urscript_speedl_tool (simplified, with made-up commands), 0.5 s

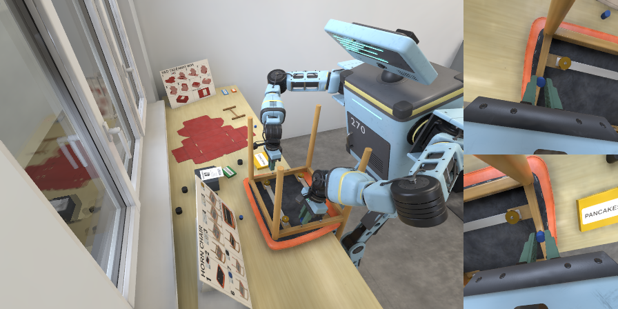R 146 829 932, -1 100 1, -23 -1 97, 17. L 233 829 612, -27 96 -6, -24 0 97, 17. Base. Camera 945, -4 62 78, 100 6 0

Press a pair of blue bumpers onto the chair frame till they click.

right: speedl(in_tool([-0.011, -0.006, 0.022, 0.00, 0.00, 0.00]), a=5)
right: rq_move(255)
left: speedl(in_tool([-0.005, -0.003, 0.022, 0.00, 0.00, 0.00]), a=5)
left: rq_move(255)
set_base([0.000, 0.000, 0.000])
